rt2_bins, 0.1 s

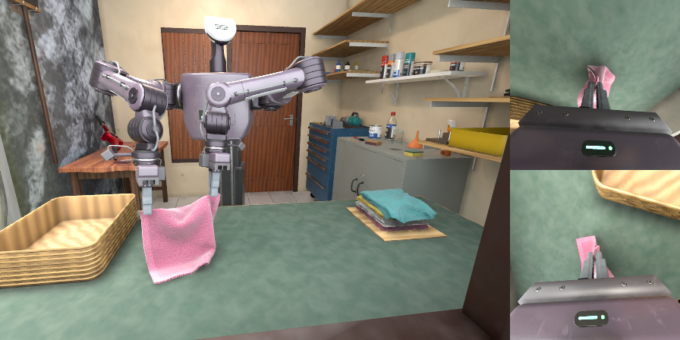R 594 -79 169, 16 -1 -99, -83 -54 -13, 4. L 475 69 180, 17 -5 -98, 79 60 11, 5. Base. Camera 1198 261 453, -96 -9 -27, -9 100 0

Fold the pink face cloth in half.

0 122 129 136 130 125 125 252 126 132 134 131 127 122 255 128 128 128
